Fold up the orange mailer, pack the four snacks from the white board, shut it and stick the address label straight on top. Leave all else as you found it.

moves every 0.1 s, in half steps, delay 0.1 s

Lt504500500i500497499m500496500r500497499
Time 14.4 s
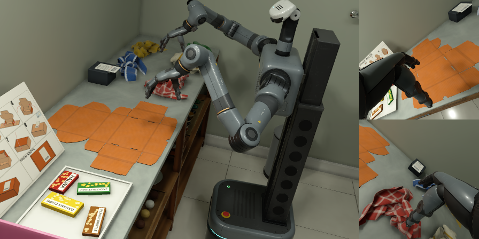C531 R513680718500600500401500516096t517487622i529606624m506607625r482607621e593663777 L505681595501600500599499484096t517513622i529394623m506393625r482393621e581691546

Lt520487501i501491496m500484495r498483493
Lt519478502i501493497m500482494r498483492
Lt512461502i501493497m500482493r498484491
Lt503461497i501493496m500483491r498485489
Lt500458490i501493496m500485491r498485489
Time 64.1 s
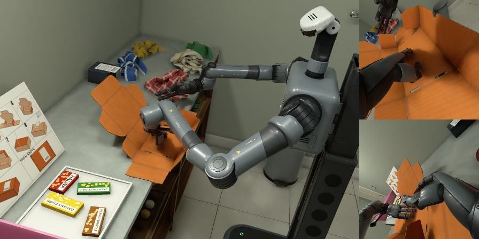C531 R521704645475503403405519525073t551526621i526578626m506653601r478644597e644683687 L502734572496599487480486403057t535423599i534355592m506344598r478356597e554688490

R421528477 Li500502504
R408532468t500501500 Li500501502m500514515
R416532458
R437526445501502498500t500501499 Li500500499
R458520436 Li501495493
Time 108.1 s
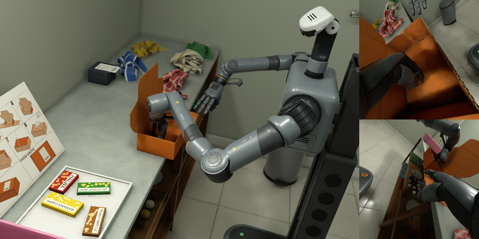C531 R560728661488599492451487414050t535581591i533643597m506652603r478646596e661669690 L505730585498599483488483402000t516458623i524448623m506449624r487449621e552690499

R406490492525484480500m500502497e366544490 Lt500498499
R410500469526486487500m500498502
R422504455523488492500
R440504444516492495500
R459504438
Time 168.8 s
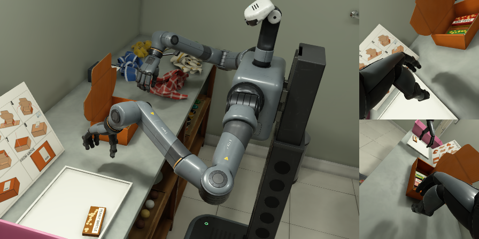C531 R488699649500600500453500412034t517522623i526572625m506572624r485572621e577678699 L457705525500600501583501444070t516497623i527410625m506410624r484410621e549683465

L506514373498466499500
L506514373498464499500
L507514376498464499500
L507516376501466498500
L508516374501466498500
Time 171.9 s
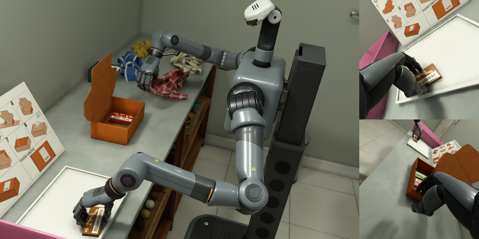C531 R488699649500600500453500412034t517522623i526572625m506572624r485572621e577678699 L461726468500600500600500498044t517482623i526422625m506421624r485423621e574691467

Lt501497500i500504500m500503500
Lm500501500
Lt501497500i500503500m500503500
hold
L496508500i500503500m500503500
L488508500i500504500m500503500
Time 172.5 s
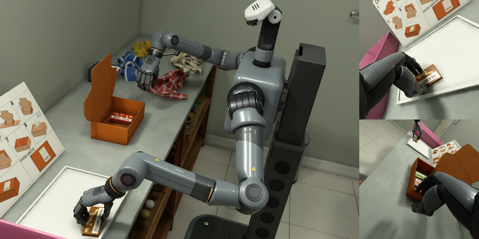C531 R489699649500600500453500412034t517522623i526572625m506572624r485572621e577678699 L461725468500600500600500498037t517478623i526425625m506424625r485425620e573691467

L484508500t501496500m500503500
L482508499t501494500
Lt500495500r500500501
Lt500497500i500500499
L498510499i500499500
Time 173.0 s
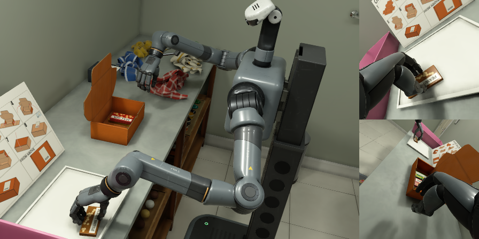C531 R489699649500600500453500412034t517522623i526572625m506572624r485572621e577678699 L458725468501600500600499498034t517479624i526428625m506427625r485425621e570691466

Lt501499500m500499500
L500508500t501499500
L504502497502502501500t500503500i500496500m500496500r500497500
L507496495502504501500t500510500i501490500m500491500r499492500
L507496495500504500500t500515500i501487500m500488500r499489500
Lt500513500i501489500m500490500r499491500
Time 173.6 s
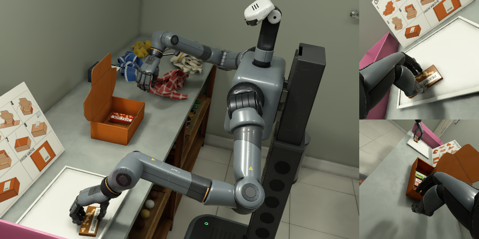C531 R488699649500600500453500412034t517522623i526572625m506572624r485572621e577678699 L458725468500600500600500497041t517481624i526424625m506422625r485422621e571691466

hold
Li500498500
L500504500
L500508500
L500512500
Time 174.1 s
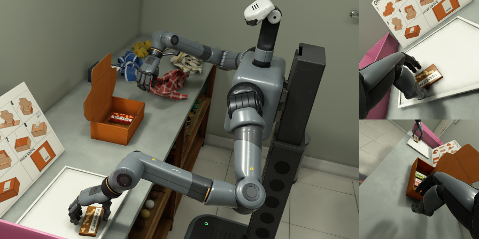C531 R488699649500600500453500412034t517522623i526572625m506572624r485572621e577678699 L459725468500600500600500496064t517494624i527413625m506413625r484413621e571691466

L500510500
L500506500
hold
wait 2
Lt500494500i499506500m500506500r500505500
Lt500488500i499511500m500511500r501511500
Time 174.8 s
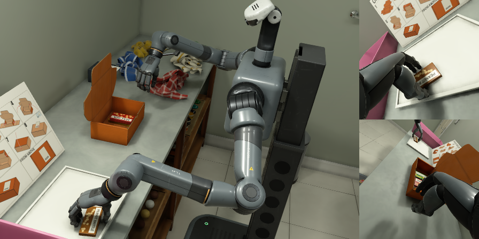C531 R488699649500600500453500412034t517522623i526572625m506572624r485572621e577678699 L459727468500600500600500496064t517493624i527413625m506413625r484413621e571691467

Li499511500m500512500r501511500
Lt500495500i500502500m500501500r500505500
Lt501490499i500504500m500500499r500502499
Lt501483497i500507499m500502499r500503499
Lt501483497i499509499r500503499
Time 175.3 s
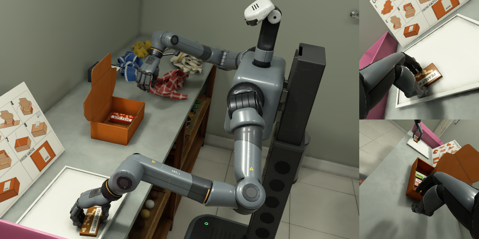C531 R488699649500600500453500412034t517522623i526572625m506572624r485572621e577678699 L459727468500600500600500496047t517485624i526421625m506421625r485422621e571691467

Lt501482497i499512498m500506499
Lm500507499
hold
Lt501482497m500506499
Lm500505499
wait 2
L501452503
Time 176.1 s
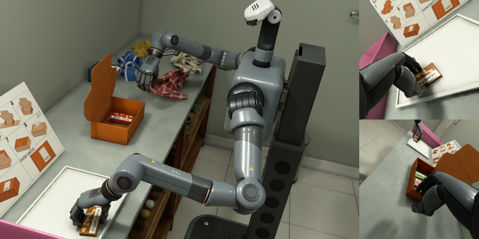C531 R488699649500600500453500412034t517522623i526572625m506572624r485572621e577678699 L459727468500600500600500496045t517483624i526422625m506422624r485423621e571691467

L501410510500502500500
L501412548500516500500
L499440589500530500500
L496464614500538500500e473482492
L497480626500542500500
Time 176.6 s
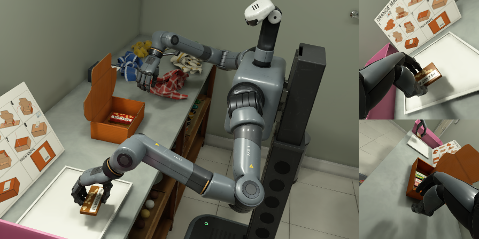C531 R488699649500600500453500412034t517522623i526572625m506572624r485572621e577678699 L459711478500600500599500484045t516483624i526422625m506422624r485423621e568687464

L497486629500544500500
L497486629500544500500
L496486631502544501500
L498486632503544499500
L498486632503544499500
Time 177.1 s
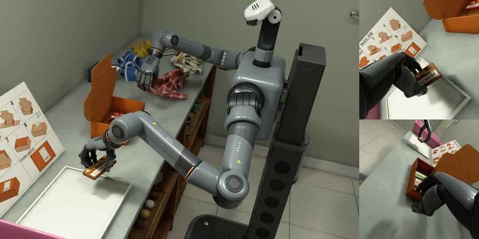C531 R488699649500600500453500412034t517522623i526572625m506572624r485572621e577678699 L458706512500600499585500447045t516483624i526422625m506422624r485423621e556683464

L497486629502544501500
L496486631502544501500
L498488632502544501500
L501490631502548501500
L503494632502552501500
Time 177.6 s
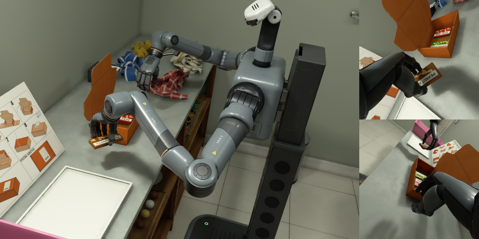C531 R488699649500600500453500412034t517522623i526572625m506572624r485572621e577678699 L457703547500600499556499417045t516483624i526422625m506422624r485423621e534680471

L505498631502556501500
L507502632502558501500
L509502633502560501500
L509506628502558501500
L507528607502546501500
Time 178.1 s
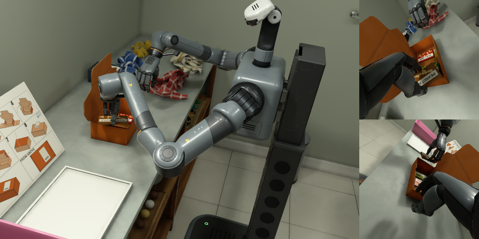C531 R488699649500600500453500412034t517522623i526572625m506572624r485572621e577678699 L458703582500600499507499400045t516483624i526422625m506422624r485423621e511682494

L504554580502534501500
L500578541502518501500
L498588512502506501500
L498578499
L499554497
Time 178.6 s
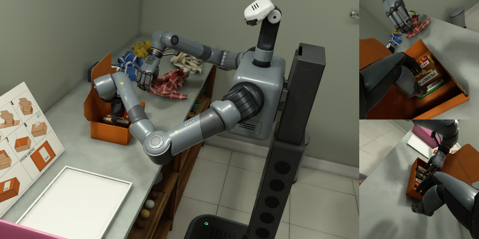C531 R488699649500600500453500412034t517522623i526572625m506572624r485572621e577678699 L459719600501600500480500402045t516483624i526422625m506422624r485423621e506686510

L501528498
L500508500
hold
hold
Rt500494500i501506500m500506500r499506500 Lt501490499i500506500m500503500r500501500
Lt500501500i500501500m500501500r500501500
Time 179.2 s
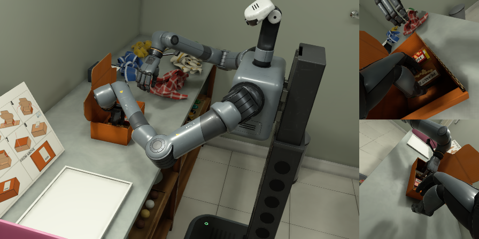C531 R488699649500600500453500412034t517522623i526572625m506572624r485572621e577678699 L459726600500600500480500402045t516483624i526422625m506422624r485423620e507688510

Rm500505500 Li500499500m500499500r500499500
Rm500502500r500502500 Lt500501500i500498500m500498500r500498500
Lt500501500i500498500m500497500r500497500
Lt500502500i500497500m500497500r500497500
Lt500509500i501492500m500490500r499492500
Li501493500m500489500r499492500
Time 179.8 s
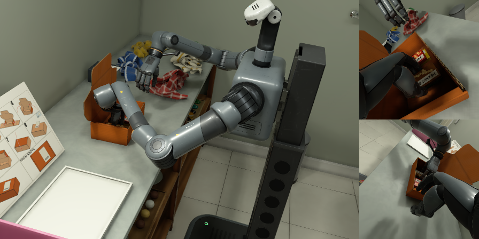C531 R488699649500600500453500412046t517516623i526578625m506578624r485578621e577678699 L458726600500600500480500402050t516486624i527419625m506419625r484420620e507688510

Lm500490500
Lm500494499
hold
hold
L500476500m500499500
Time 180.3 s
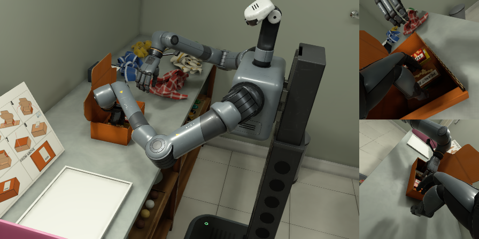C531 R488699649500600500453500412046t517516623i526578625m506578624r485578621e577678699 L458726600500600500480500402068t516495624i527412625m506407624r484413620e507688510

L500434500500498500500m500501500
L500402496500496500500m500504501
L502394485500496500500m500505501
L499414456
L495446417498500499500m500502500
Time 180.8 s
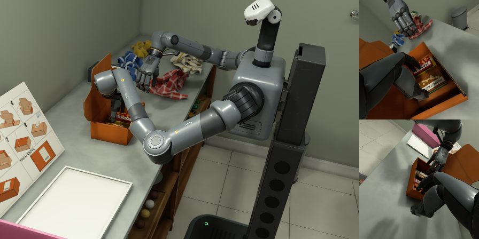C531 R488699649500600500453500412046t517516623i526578625m506578624r485578621e577678699 L458708598500600501483500402067t516495624i527412625m506410625r484412620e504683508

L493472389
L492482377500502500500
R488496509500486509500 L492484374502506501500
R467490527497464526500 L488484377503510504500
R449486538497448539500 L475484400509520512500
